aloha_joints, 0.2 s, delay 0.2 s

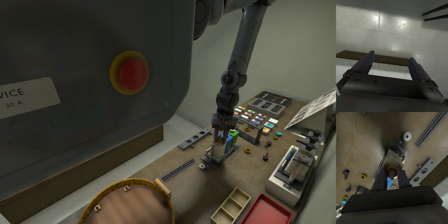R joints 2 107 -89 119 -3 -12 140, 51 -533 932, 0 0 -100, 76 66 0, 30. L joints 26 -10 -30 86 13 -114 20, 505 -1 1054, 0 0 -100, 0 100 0, 94. Torso joints 590. Base. Camera -247 21 1423, 67 -54 -51, -64 -77 -1
[0.455, -0.174, -0.531, 1.501, 0.219, -1.988, 0.349, 1.00, 0.028, 1.861, -1.552, 2.077, -0.048, -0.214, 2.442, 0.31, 0.590, 0.000, 0.000, 0.000]

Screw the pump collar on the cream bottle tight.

[0.455, -0.174, -0.531, 1.501, 0.219, -1.988, 0.349, 1.00, 0.017, 1.857, -1.543, 2.073, -0.045, -0.214, 2.331, 0.42, 0.590, 0.000, 0.000, 0.000]
